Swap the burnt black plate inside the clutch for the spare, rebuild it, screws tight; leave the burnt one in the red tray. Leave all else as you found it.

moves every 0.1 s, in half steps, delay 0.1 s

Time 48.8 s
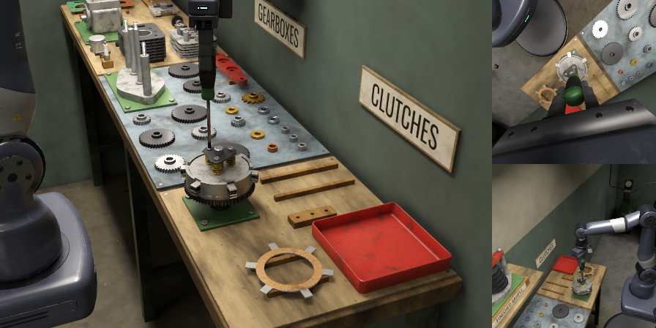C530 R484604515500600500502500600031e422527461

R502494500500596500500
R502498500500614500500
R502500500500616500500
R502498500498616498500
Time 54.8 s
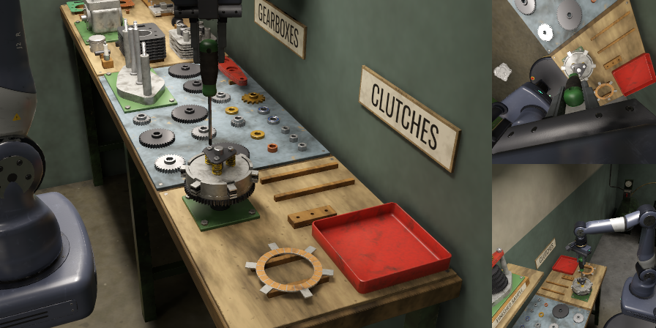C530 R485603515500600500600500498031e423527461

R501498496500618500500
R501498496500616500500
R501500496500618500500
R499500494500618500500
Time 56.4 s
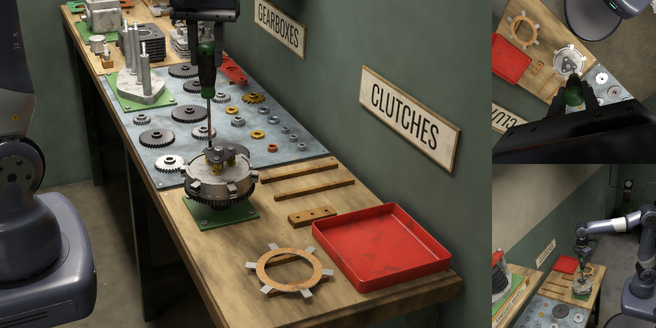C530 R484604514501600500401500515031e422527460

R503504496500406500500
R503502496500384500500
R503502496500382500500
R504502499500380500500
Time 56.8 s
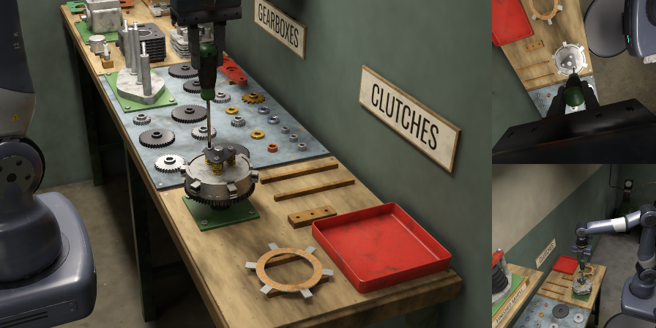C530 R484605514500600500413500450031e422527460

R504502499500380500500
R504502499500380500500
R504502501500380500500
R504502501500380500500
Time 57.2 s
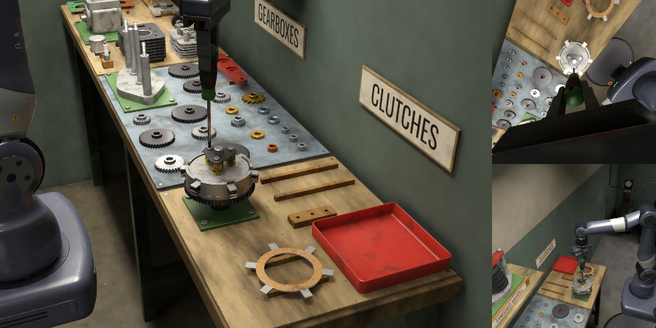C530 R485605514500600501473500404031e423527460

R502502500500380498500
R502502500500378498500
R502502502500378498500
R502502502500380500500
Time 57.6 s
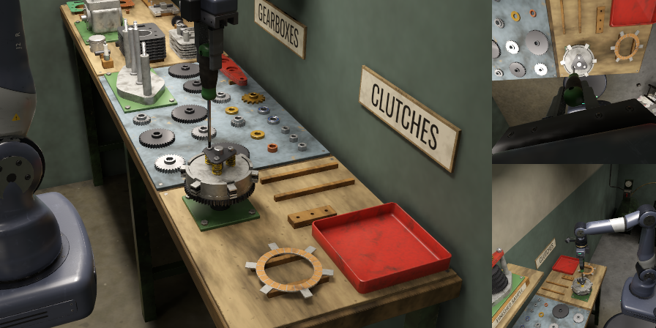C530 R485604514499600500567501426031e423527461

R502502500500380498500
R500502500502380498500
R500502500502380498500
R498502502500380498500
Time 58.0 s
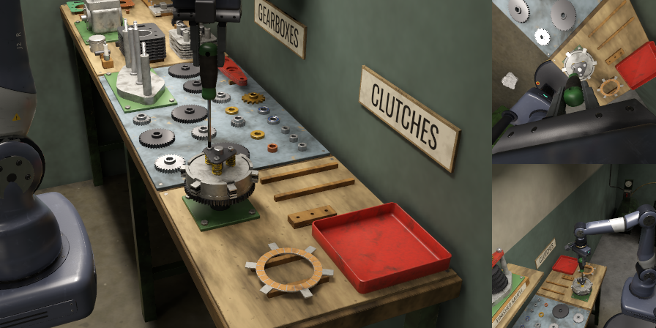C530 R485604515499600500600501506031e423527461

R498502502500380498500
R498502500502380500500
R498502498502380500500
R498502498502380500500
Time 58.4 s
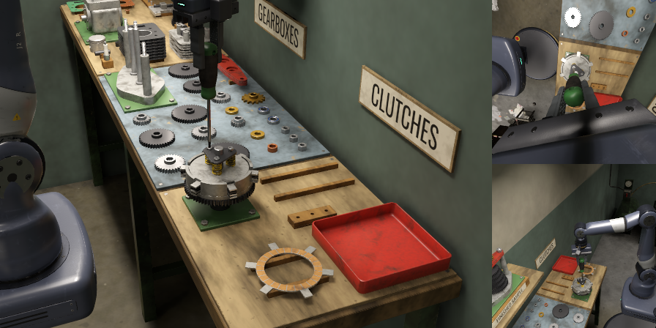C530 R484604515500600500567501575031e423527461

R498502498502388500500
R498502498502430500500
R500502498500474498500
hold
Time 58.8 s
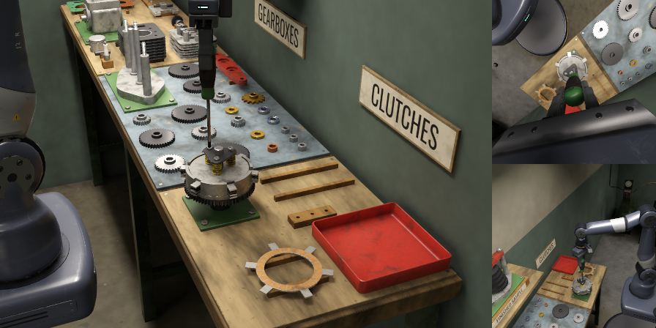C530 R484604515500600500498500600031e422527461

hold
R500494498502506500500
R500488498500520500500
R502488500500558498500
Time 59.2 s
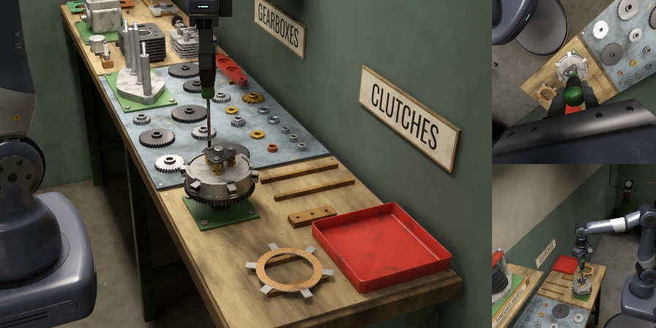C530 R484604515500600500502500600031e422527461

R502494500500594498500
R502498500500612498500
R504500499500616500500
R504500499500616500500
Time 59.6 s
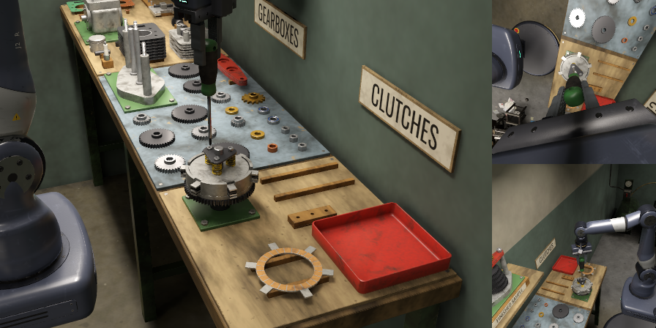C530 R484603515500600500557500582031e422527461

R502498498500616500500
R500498498500616498500
R503500496500616498500
R503500496500618500500
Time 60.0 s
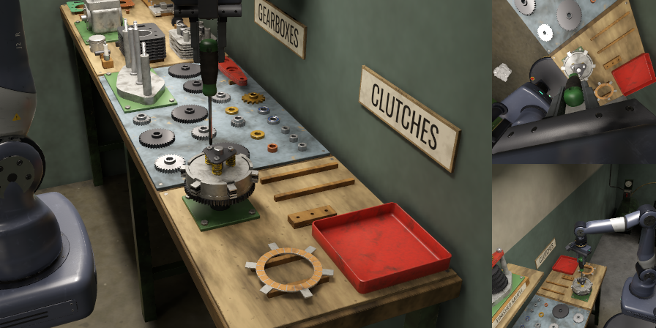C530 R485603515500600500600500497031e423527461

R501498496500616500500
R501498494500616500500
R499500494500618500500
R499500496498616500500
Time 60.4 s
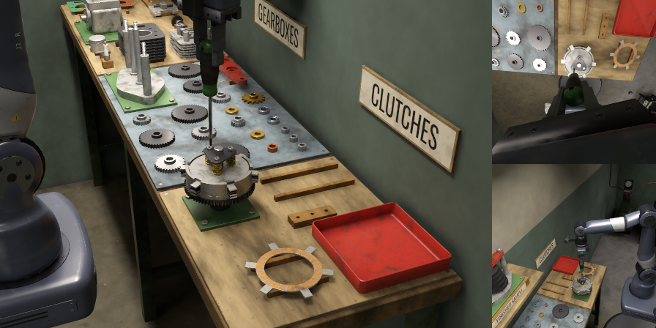C530 R485603514500600500561500421031e423527461

R499498496498616498500
R499498496500618498500
R497500495500618498500
R496500497500616498500
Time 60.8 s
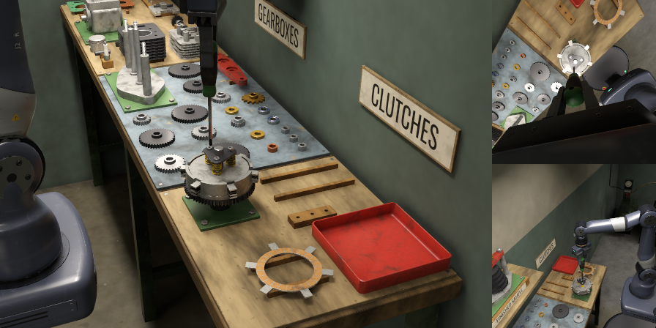C530 R485603514500600500478500403031e422527460

R496498497500616498500
R496498497500618500500
R496500499500618500500
R498500500500616498500
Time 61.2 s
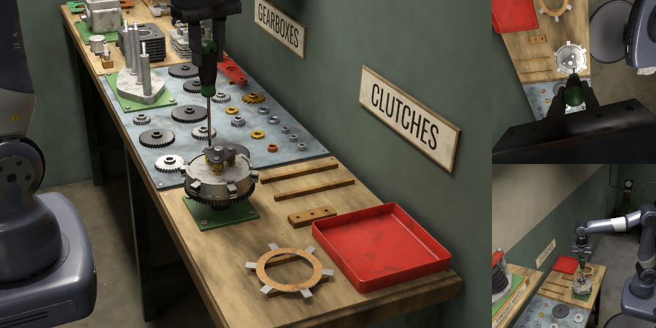C530 R484603513500600500411500455031e422527460

R498500500500608498500
R498504500500568500500
R498510500500516500500
R500508498500454500500
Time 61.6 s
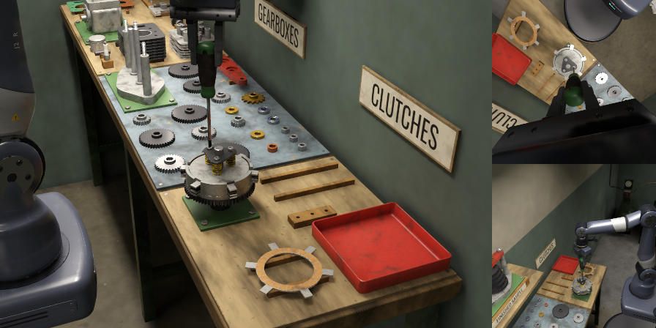C530 R484604514500600500401500516031e422527460

R503504496500406500500
R503502496500386500500
R505502497500382500500
R505502497500382500500
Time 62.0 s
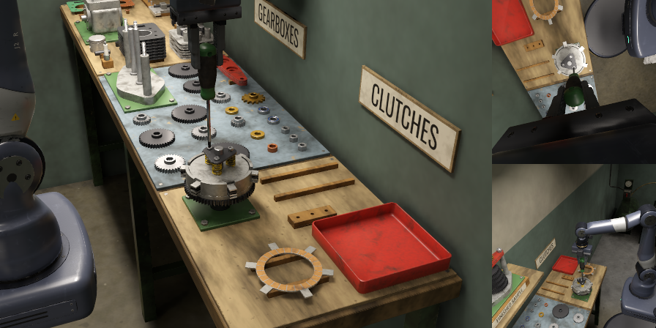C530 R484604514500600500414500450031e422527460

R504502499500380500500
R504502499500380500500
R504502501500382500500
R504502501500382500500
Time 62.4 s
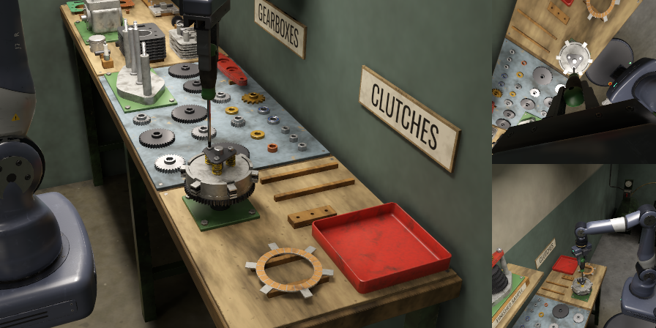C530 R485604514499600501485501401031e422527460

R502502500500380500500
R502502500500380498500
R502502500500380498500
R502502500500380498500
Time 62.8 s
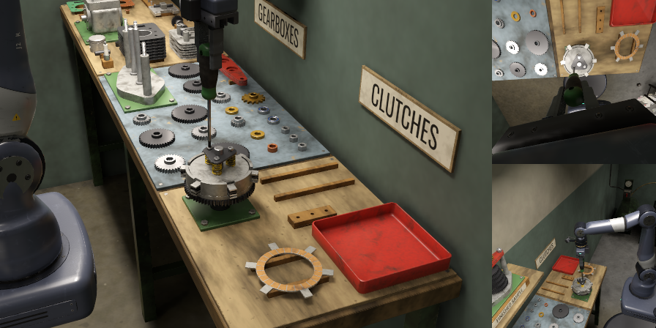C530 R485604514499600500567501426031e423527461

R502502502500380498500
R500502502500382498500
R500502500500382498500
R498502500502378500500
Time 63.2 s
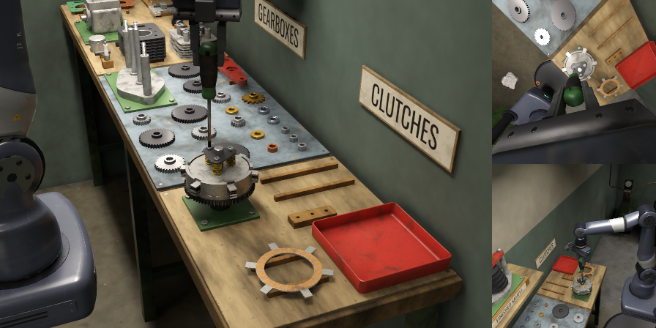C530 R484604515499600500600501506031e423527461

R498502500502380500500
R498502500502380500500
R498502498502380500500
R498502498502380500500
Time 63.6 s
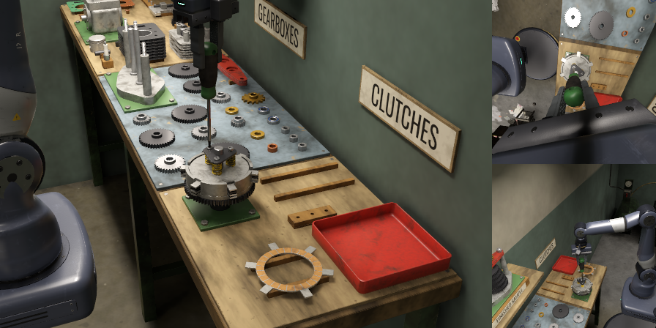C530 R484604515499600500567501574031e423527461

R498502498502390500500
R498494498500436498500
R500488498500494498500
R502488500500554498500
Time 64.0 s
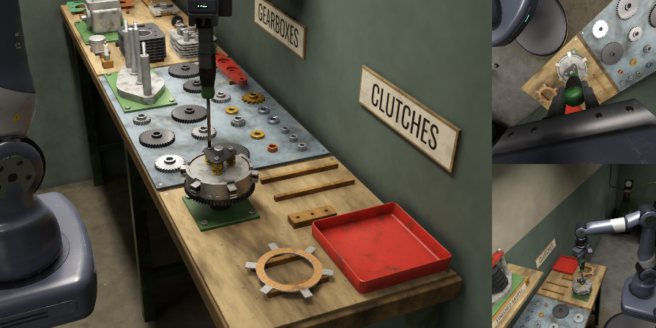C530 R484604515500600500502500600031e422527461

R502494500500596500500
R502498500500612500500
R504498499500614498500
R502500498500616498500
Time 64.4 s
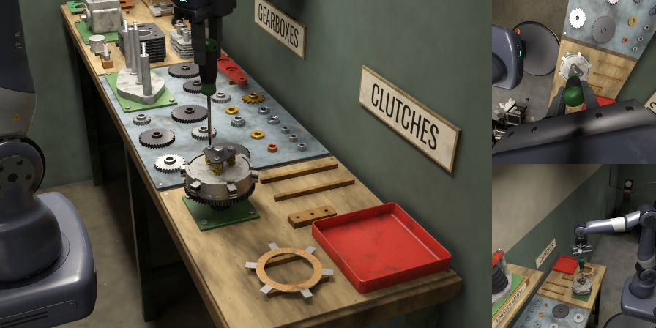C530 R484603515500600500566500575031e422527461

R502500498500618500500
R503498496500616500500
R503498496500616498500
R501500496500616498500
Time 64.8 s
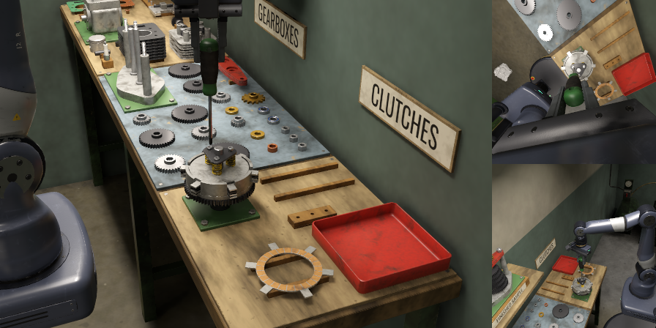C530 R485603515500600500600500497031e423527461

R501500496500618500500
R501498496500618500500
R501498496500616500500
R499500496500616498500
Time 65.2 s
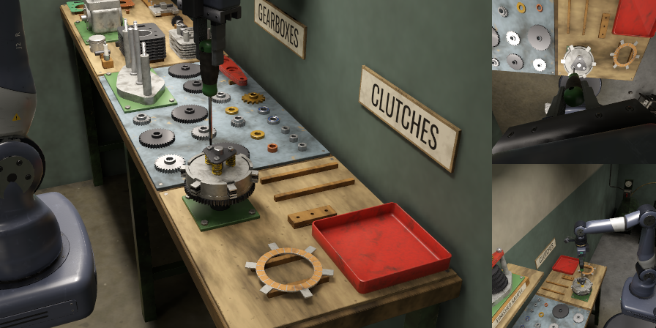C530 R485603514500600500569500428031e423527461

R499500496500616498500
R499498496500618500500
R497498495500618500500
R497500495500616500500
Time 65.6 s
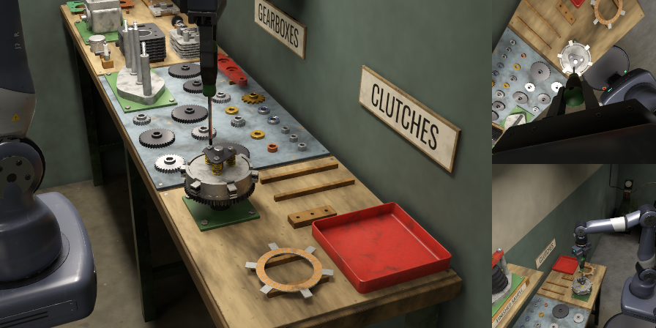C530 R485603514500600500478500402031e422527460

R496500497500618498500
R496498497498618498500
R496498499498616500500
R498498500500616500500
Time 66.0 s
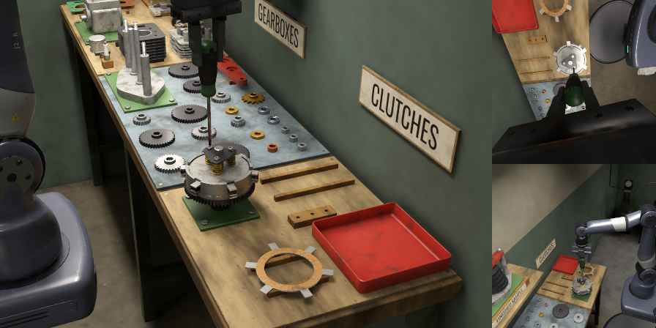C530 R484603513500600500410500455031e422527460

R498500500500608498500
R498500500500568498500
R498498500500524500500
hold
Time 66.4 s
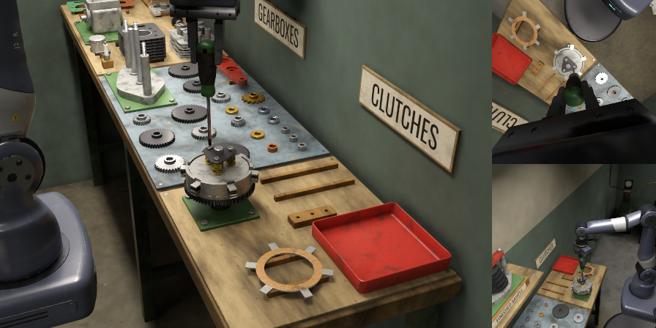C530 R484603514500600500401500516031e422527460

hold
R500506498
R502512498500492500500
R502510498500450500500
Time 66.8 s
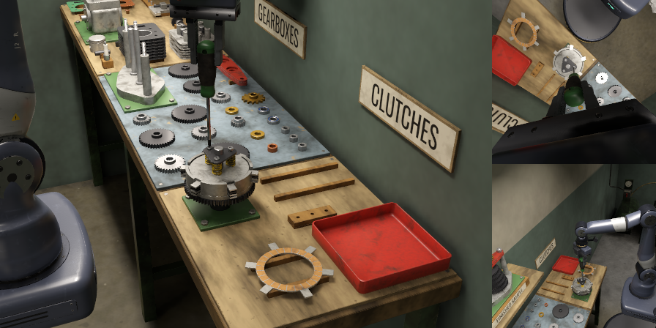C530 R484604514500600500401500516031e422527460

R503502496500406500500
R503502496500386500500
R503502496500380500500
R502502498500382500500
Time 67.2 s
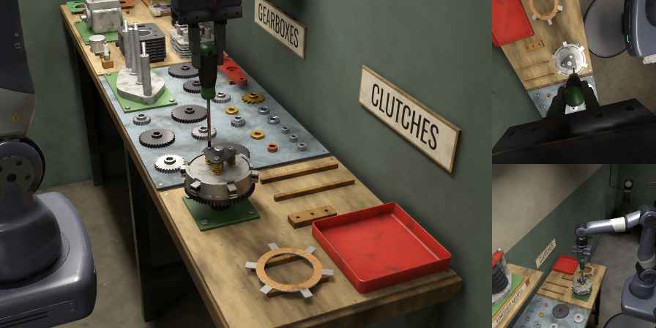C530 R484604514500600500413500450031e422527460

R502502498500382500500
R504502499500380500500
R502502498500380500500
R502502500500380500500
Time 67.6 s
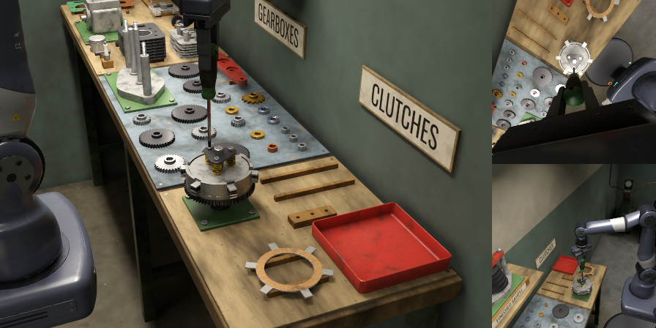C530 R485604514500600500473500404031e423527461

R502502500500380500500
R502502500500382500500
R502502500500380498500
R500502500500380498500
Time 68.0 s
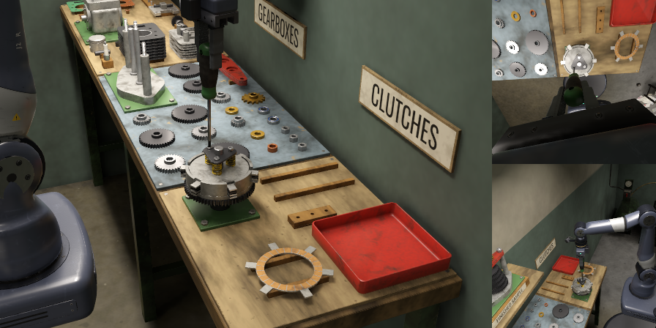C530 R485604514499600500567501426031e423527461

R500502500500382498500
R500502500500380500500
R500502500500380500500
R500502498500382498500
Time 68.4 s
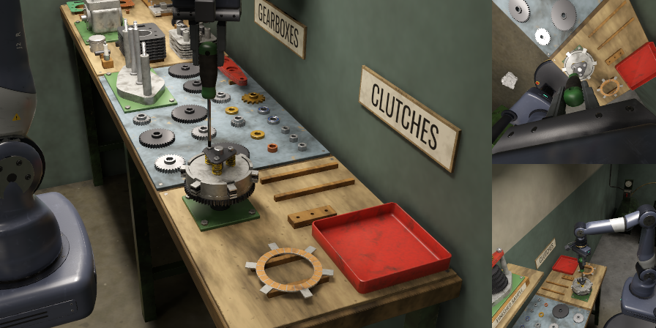C530 R485604515499600500600501506031e423527461

R500502498500382498500
R500502498500380500500
R500502498500380498500
R498502498502380498500
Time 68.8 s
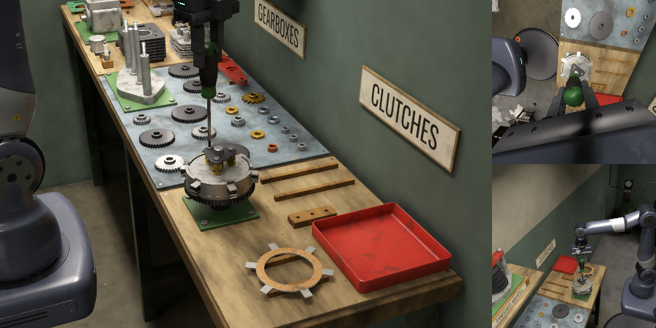C530 R484604515499600500558501581031e423527461

R500502498500390498500
R500494498500436498500
R502488498500494498500
R502488498500552498500
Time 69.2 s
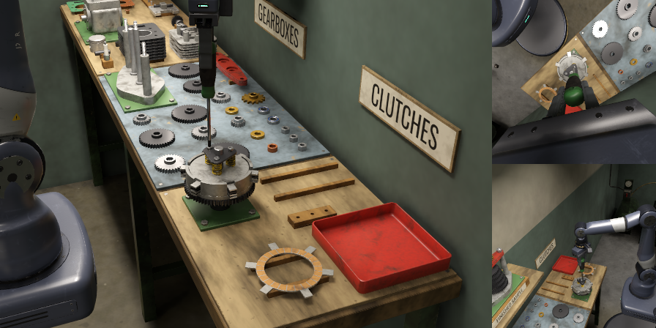C530 R484603515500600500502500600031e422527461

R500494500500594498500
R502498500500614498500
R502498498500616500500
R502498498500616500500
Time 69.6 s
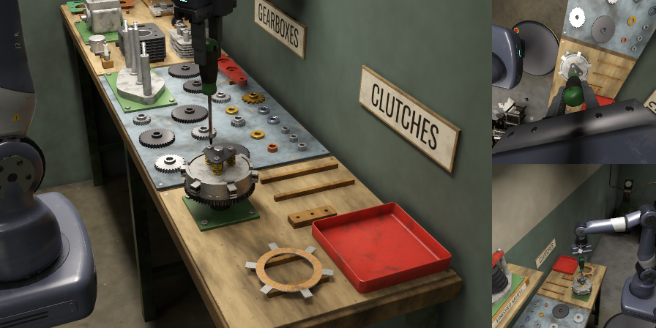C530 R484602515501600500566500575031e422527460

R502500498500616500500
R500500498500616500500
R501498496500618498500
R501498496500618498500
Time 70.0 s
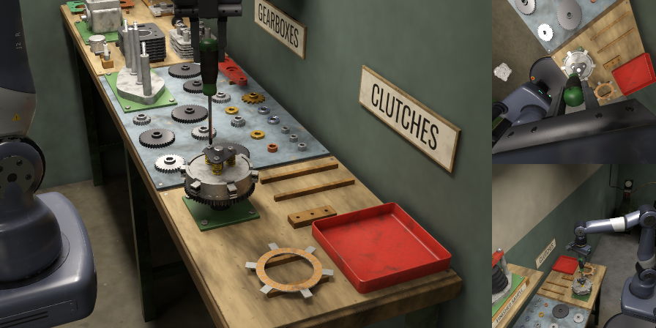C530 R485602515500600500600500497031e423527461

R501500496500616500500
R501500496500616500500
R501500496500618500500
R499498496500616498500
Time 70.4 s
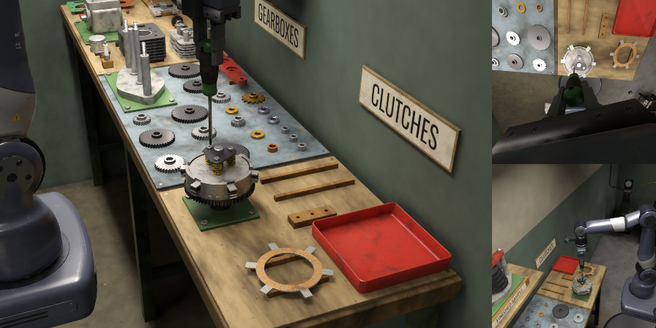C530 R485603514500600500561500421031e423527461

R498498498500616498500
R498498498500618500500
R498500498500618500500
R498500498500618500500
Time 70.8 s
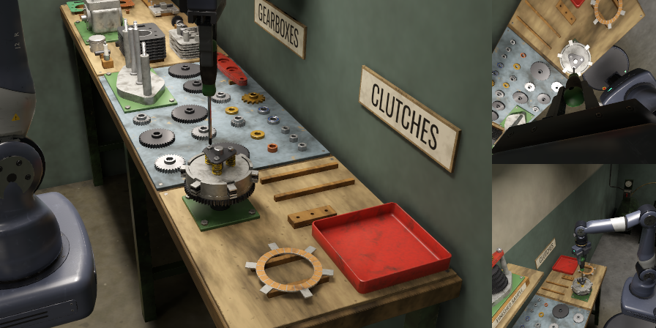C530 R485603514500600500478500402031e422527460

R496498497500616498500
R498498498500616498500
R498498498500616500500
R498500498500616500500
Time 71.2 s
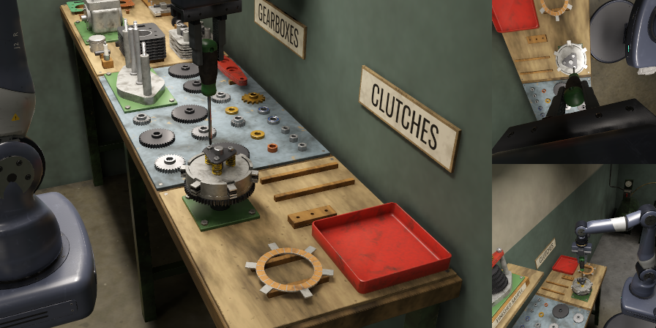C530 R484603514500600500411500455031e422527460

R498500500500608498500
R498506500500568498500
R498512498500516500500
R500510498500454502500
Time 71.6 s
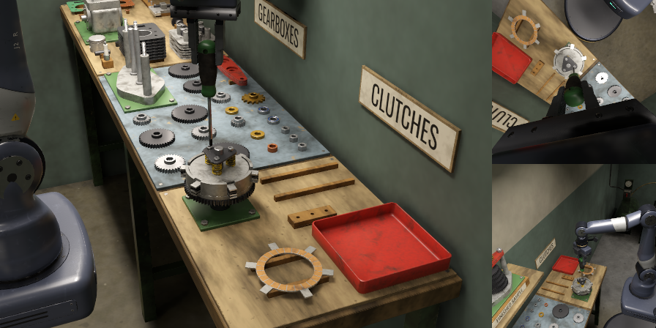C530 R484603514501600501401501516031e422527460

R500508498500406502500
R500508498498386502500
R501508496498380502500
R503508496498378502500
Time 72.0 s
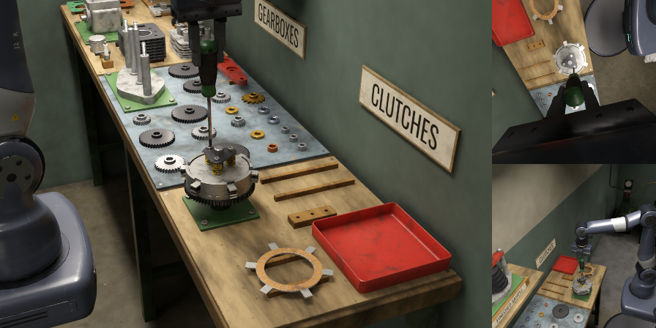C530 R484603514500600501413501451031e422527460

R503508496498378502500
R503508496498380500500
R503508496498380500500
R505508497498380500500
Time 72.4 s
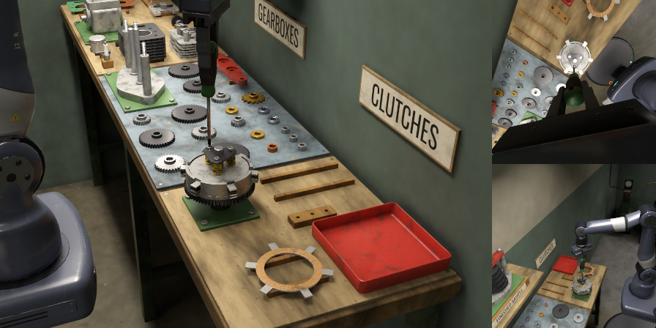C530 R484603514500600501473501404031e422527460

R504508499498380498500
R504508499498378498500
R502508498498380498500
R502508498500380498500
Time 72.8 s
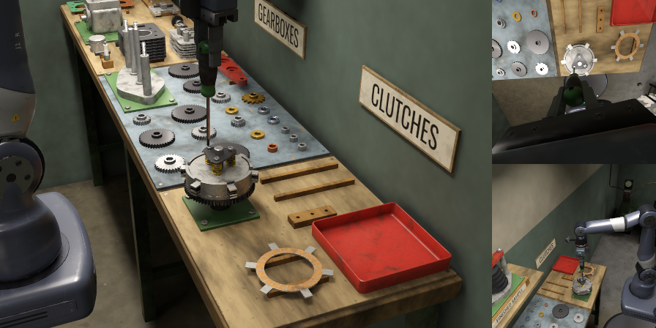C530 R485603514499600501567501426031e423527461

R502508498500378498500
R502508500500378498500
R502508500501380496500
R502508500503380496500
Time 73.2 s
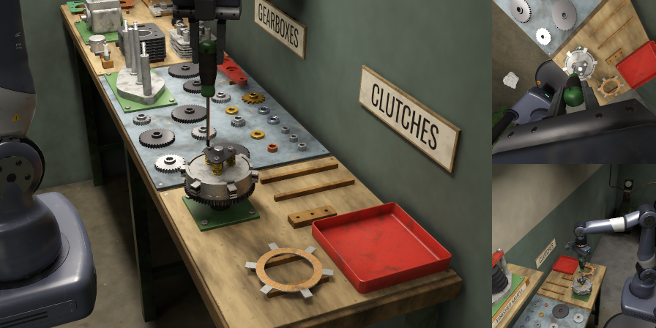C530 R484603515499600500600501506031e423527461

R502508500502380498500
R502508500502378498500
R500510500502378498500
R500510500502378498500
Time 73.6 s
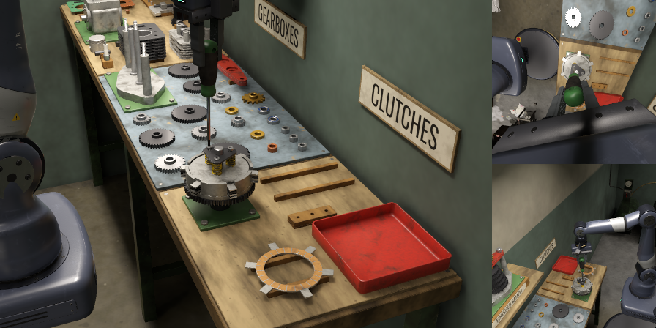C530 R484603514499600499567501574031e423527461

R500510500502388498500
R500510500504430499500
R502510500504472499500
R502510500
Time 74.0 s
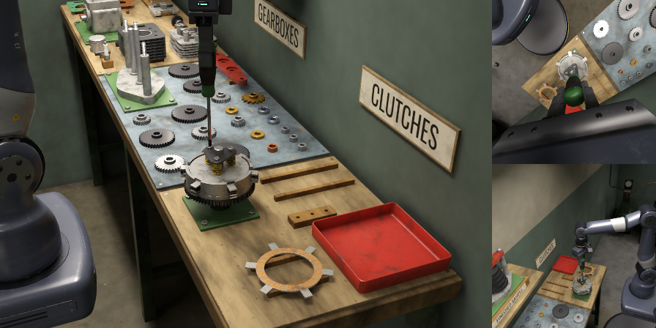C530 R484603514500600499500501600031e422527461

R502510500502498500500
hold
hold
R502502500502506498500
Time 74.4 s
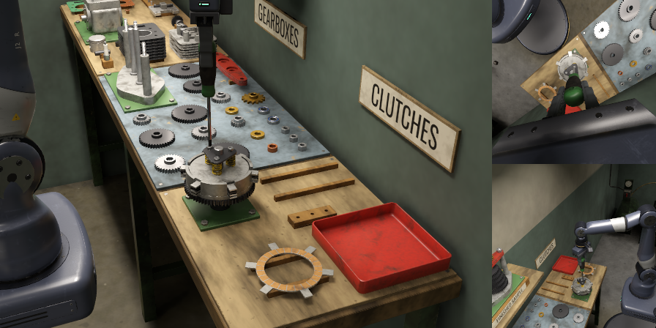C530 R484603514500600499498501600031e422527461

R502494500502518498500
R502490500502554498500
R500488500500588500500
R502490498500604500500
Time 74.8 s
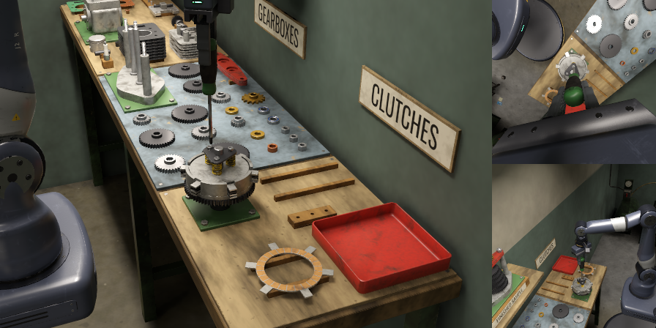C530 R484602515500600500527500596031e422527460

R503492496500610500500
R503494494500610500500
R504494490498608498500
R506494489498608498500
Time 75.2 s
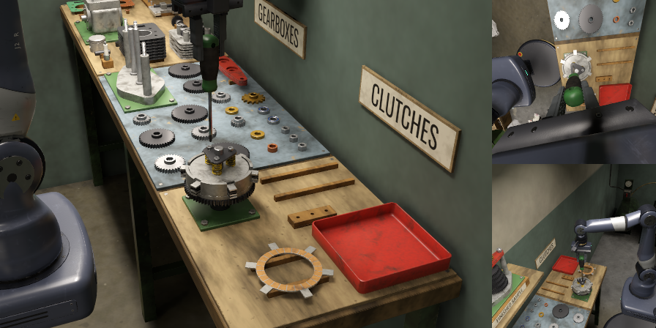C530 R485601514500600500589500546031e422527460

R506496487500608500500
R507498483500610500500
R507500481500610500500
R505500483500608498500
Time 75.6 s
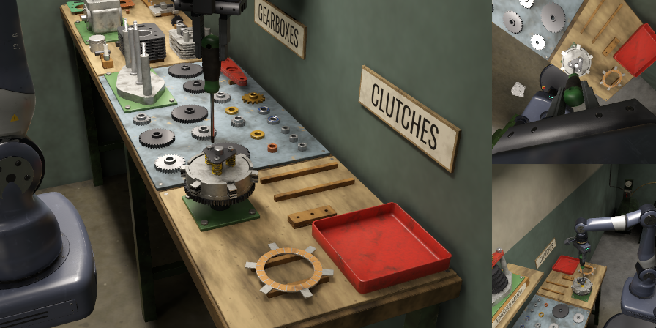C530 R486600511500600500594500466031e422527459

R505498483500608498500
R505498483500608500500
R505500483500608500500
R505500485498610500500
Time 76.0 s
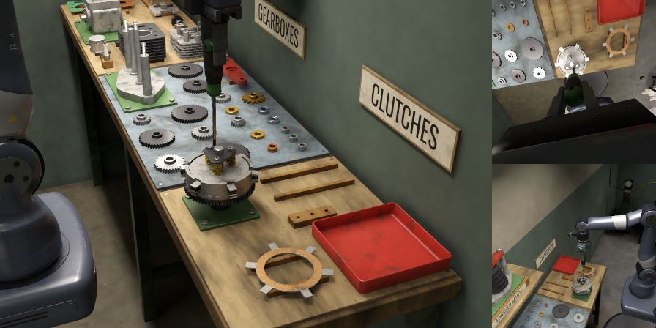C530 R488600508500600500539500408031e421527458

R505498485500610498500
R502500488500610498500
R500500490500610500500
R499504494500608500500
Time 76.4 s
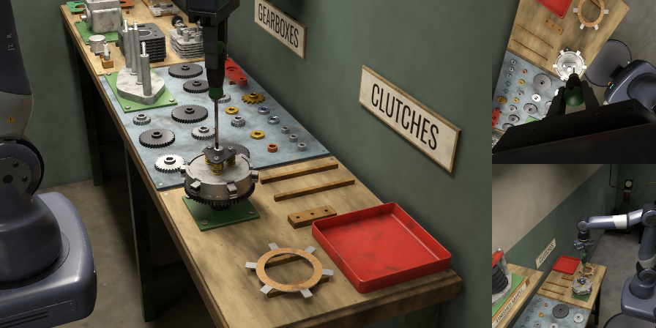C530 R488600505500600500459500409031e421527457

R499506496500608498500
R498506498498608498500
R498506500500608500500
R498508500500610500500
